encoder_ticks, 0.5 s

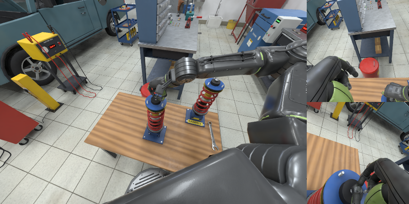R joints 111 59 -112 130 67 -55 53, 420 -161 1033, 0 0 -100, 89 45 0, 7, tips 18 32 106, 18 62 108, 7 45 62, -10 43 56, -22 42 51. L joints 124 17 -61 84 95 -96 71, 405 -36 1403, -8 -36 -93, -98 20 0, 44, tips 15 -6 124, 15 -87 126, 6 -43 74, -10 -40 66, -22 -39 60. Torso joints 458. Base. Camera 95 -28 1422, 60 -22 -77, -34 -94 0
3315,2722,777,3532,2813,1420,2650,7,18,32,106,18,62,108,7,45,62,-10,43,56,-22,42,51,3453,2247,1353,3004,3129,960,2860,44,15,-6,124,15,-87,126,6,-43,74,-10,-40,66,-22,-39,60,458,0,0,2048

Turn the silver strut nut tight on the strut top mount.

3295,2488,810,3524,2797,976,3416,0,18,37,104,19,54,105,7,45,62,-10,43,56,-22,42,50,3452,2248,1353,3005,3128,961,2859,45,14,-6,125,15,-87,126,6,-43,74,-10,-40,65,-21,-39,60,459,0,0,2048
